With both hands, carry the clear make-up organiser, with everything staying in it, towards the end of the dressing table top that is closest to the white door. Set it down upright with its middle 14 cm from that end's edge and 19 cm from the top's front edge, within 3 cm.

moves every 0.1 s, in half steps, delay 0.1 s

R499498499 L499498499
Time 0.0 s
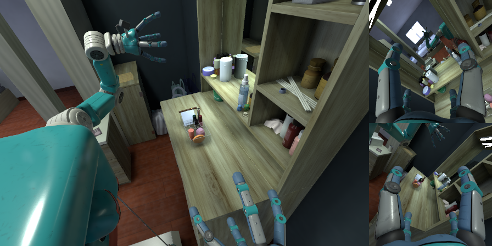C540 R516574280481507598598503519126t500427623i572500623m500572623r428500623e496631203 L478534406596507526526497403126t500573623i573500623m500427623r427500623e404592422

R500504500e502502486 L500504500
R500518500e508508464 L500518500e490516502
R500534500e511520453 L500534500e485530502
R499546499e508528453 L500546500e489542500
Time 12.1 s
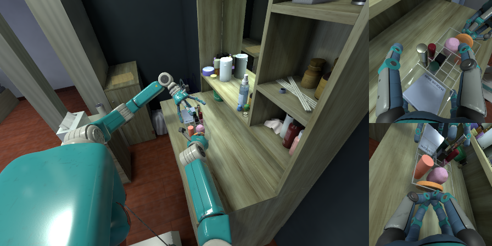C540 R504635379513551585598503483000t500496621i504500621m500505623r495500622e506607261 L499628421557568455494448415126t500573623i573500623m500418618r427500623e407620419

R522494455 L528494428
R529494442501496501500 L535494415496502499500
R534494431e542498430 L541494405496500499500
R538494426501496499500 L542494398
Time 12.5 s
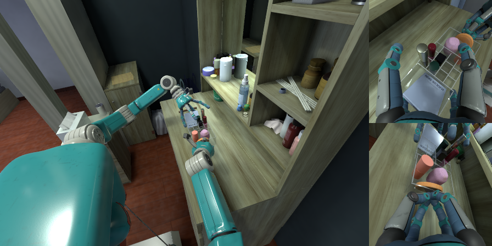C540 R510634369513551585599503484000t500496621i504500622m500505623r495500622e513609251 L504628411558569455495448414126t500573623i573500623m500418619r426500623e410623418

R538494423501496499500 L541494396r508500503
R538492423 L541492396494502497500e549520482
R539492422501496501500 L544492396493500499500
R538494423e521480421 L544492396493500499500
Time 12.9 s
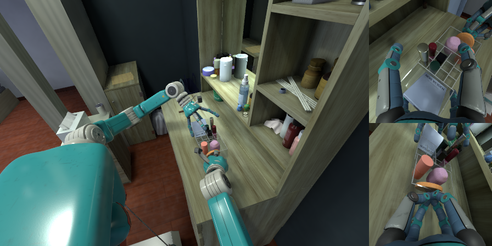C540 R520634350512550586599503485000t500496621i504500622m500505623r495500622e521609232 L513628393558569456496449414126t500573623i573500623m500420619r427500623e418625416

R538494423500496500500 L542494395494500497500
R537492425501494499500 L541494396r508500502
R535494429 L540492401494502497500
R530496438e503470440 L537492409494500497500r509500502
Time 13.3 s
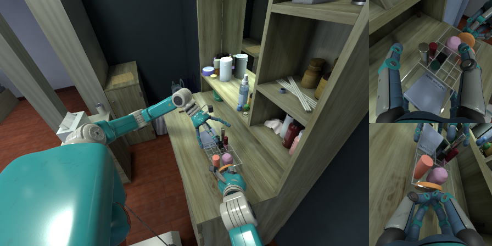C540 R530634332510551586599503487000t500496621i504500622m500505623r495500622e524604213 L522628374559569457498448414126t500573623i573500623m500420620r427500623e430627413

R525496449e501472452 L531496419m500550508
R517500461500496500500e499484466 L523500431r509500503
R509508476e498496479 L516508447
R502514491e498504493 L511512461
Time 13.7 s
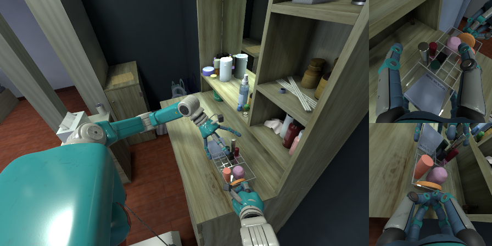C540 R537635318509551586599503488000t500496621i504500622m500505623r495500622e524599201 L529629361560569458499449414126t500573623i573500623m500421620r427500622e440628408

R497520503 L506518473493502499500r509500504
R492522509503498500500 L502522480
R489516512 L501518482
R491508513 L499508483r510500504
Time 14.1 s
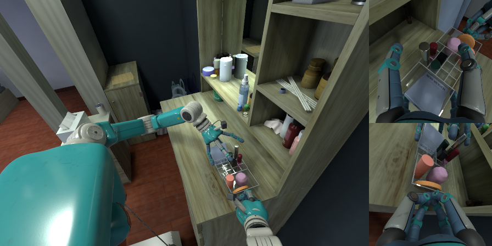C540 R538640315509551586599503488000t500496621i504500622m500505623r495500622e524601198 L531634358559569458499448414126t500573623i573500623m500421620r426500623e441630406

R492500514
L499500483
hold
Lr510500503
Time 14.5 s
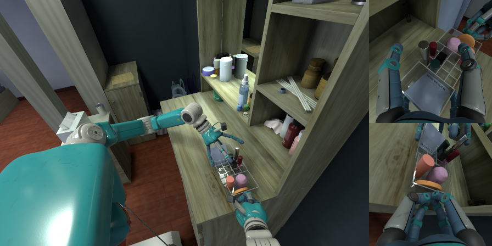C540 R539642315509550586599503488000t500496621i504500621m500505623r495500622e523602198 L531636358559569458499449414126t500573623i573500623m500422621r426500623e440631406

R491496513 L498500485t500497500i497500500m500526508r506500502
R491496510 L495500487493508499500t500493502i489500503m500522507r513500504
R493496505 L490500496493516499500m500518506r512500503
R497496497 L484500512494520497500i492500503m500518507r511500504
R499494486 L478498526496522499500i497500502m500517507r508500503e479504508
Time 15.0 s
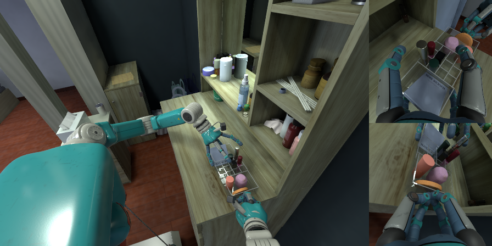C540 R538642315508550586599503489000t500496621i504500622m500505623r495500622e523602198 L529636358556568453493448415126t500567625i564500625m500422621r431500624e439631407

R499486472i456500432 L475490536496518499500t500501500i502500500m500511504r503500501
R495474458t500535463i455500435m500455433r545500434 L469478542497512500500t500505499i507500498m500501500r496500499
R484454447t500518488i465500468m500464467r535500467 L456460541t500507498i509500497m500493498r491500497
R471438440t500483507i495500498m500494497r505500497e485452437 L445444533500502500500i508500497
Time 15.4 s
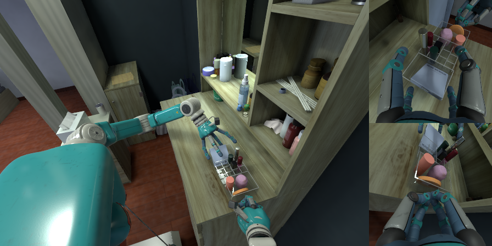C540 R538639308508550586599503489000t500496621i505500622m500505623r495500622e522598189 L524633366551567446483446417121t500569625i566500626m500434625r434500626e433628411

R461428442t500442506i538500507m500537507r462500507 L437434524m500495498
R458432454t500435501i568500500m500567499r433500500 L441436514
R468450470t500447496m500563498r436500499 L456452506
R480468484 L473468503
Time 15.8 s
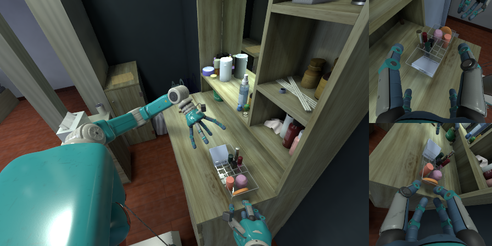C540 R531626298508550586599503489065t500451630i530500629m500530630r470500629e519591180 L513621370551567446483446418126t500573623i572500623m500428623r428500624e427624415

R490486493t500492497 L487484502
R497494497
R499496499i502500499r497500499
hold
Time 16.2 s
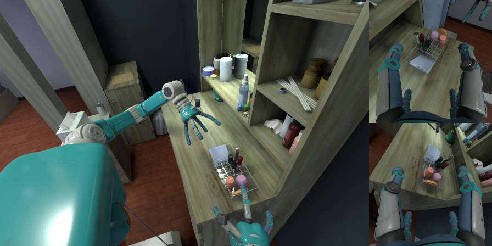C540 R529623295508550586599503489126t500428623i572500623m500571623r429500624e518588177 L509617370551567446483446418126t500573623i572500623m500427623r428500624e425622417

Rm500501500
hold
hold
hold
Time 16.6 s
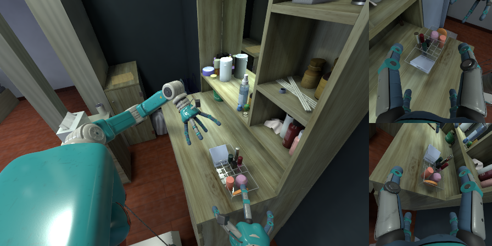C540 R529622295508550586599503489126t500427623i572500623m500573623r427500623e518588177 L509617370551567446483446418126t500573623i572500623m500427623r428500624e425622417

hold
hold
hold
hold
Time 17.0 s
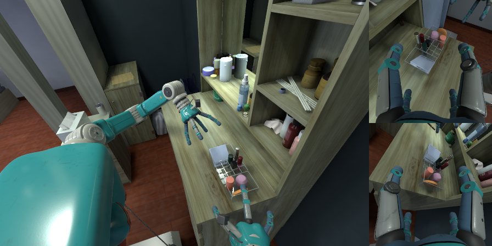C540 R529622295508550586599503489126t500427623i573500623m500573623r427500623e518588177 L509617370551567446483446418126t500573623i572500623m500427623r428500624e425622417

hold
hold
hold
hold
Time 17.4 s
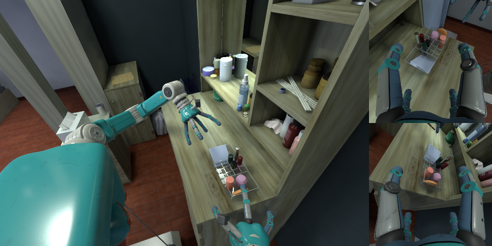C540 R529622295508550586599503489126t500427623i573500623m500573623r427500623e518588177 L509617370551567446483446418126t500573623i572500623m500427623r428500624e425622417

done
